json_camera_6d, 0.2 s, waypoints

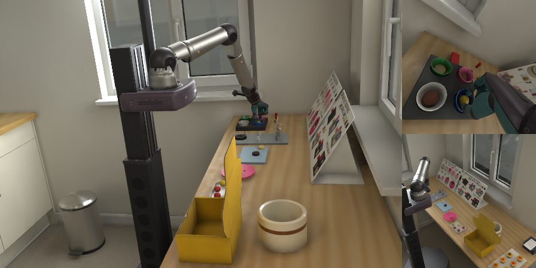R 318 -78 2203, 10 94 32, 58 -32 75, 10, tips 15 29 125, 15 64 126, 7 44 69, -10 41 61, -21 40 55. Base. Camera 719, -10 -94 -32
{"arm": {"position": [0.318, -0.078, 2.203], "rotation": [-0.811, -0.113, 0.574, 0.576, -0.319, 0.752], "gripper": 0.010, "thumb": [0.015, 0.029, 0.125], "index": [0.015, 0.064, 0.126], "middle": [0.007, 0.044, 0.069], "ring": [-0.010, 0.041, 0.061], "little": [-0.021, 0.040, 0.055]}, "base": [0.000, 0.000, 0.000]}

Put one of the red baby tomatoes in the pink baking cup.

{"arm": {"position": [0.317, -0.078, 2.203], "rotation": [-0.811, -0.113, 0.573, 0.576, -0.319, 0.752], "gripper": 0.012, "thumb": [0.015, 0.028, 0.125], "index": [0.014, 0.066, 0.126], "middle": [0.007, 0.044, 0.070], "ring": [-0.010, 0.041, 0.063], "little": [-0.021, 0.040, 0.056]}, "base": [0.000, 0.000, 0.000]}
